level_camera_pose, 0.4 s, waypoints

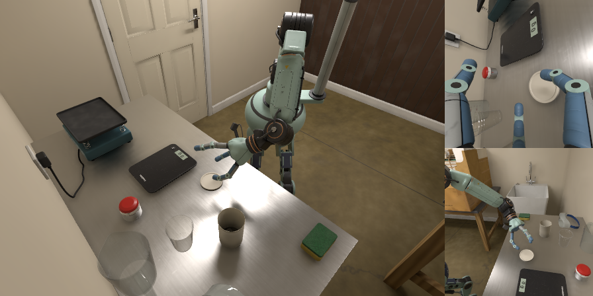R -40 634 615, -82 57 5, 57 82 -4, 105, tips 0 -84 146, 42 24 147, -42 24 147. Camera 733, -1 68 74, 100 1 0
R490658404418557505557582496105t500500500i500500500m500500500

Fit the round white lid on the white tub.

R488662404418557505557582496110t500521501i512507500m487507500
